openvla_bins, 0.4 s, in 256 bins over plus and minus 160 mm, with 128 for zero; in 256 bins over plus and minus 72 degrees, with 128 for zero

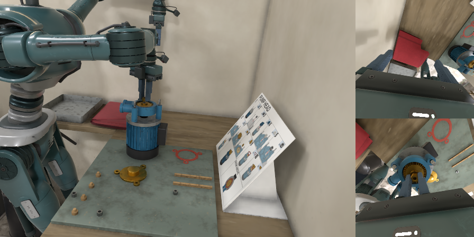R -120 -79 992, -9 92 38, 85 27 -46, 18. L -96 -367 1297, -8 92 38, 10 38 -92, 110. Base. Camera 553, 8 -92 -38

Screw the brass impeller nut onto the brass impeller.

128 130 129 128 128 128 23 128 128 128 128 128 128 255 128 128 128
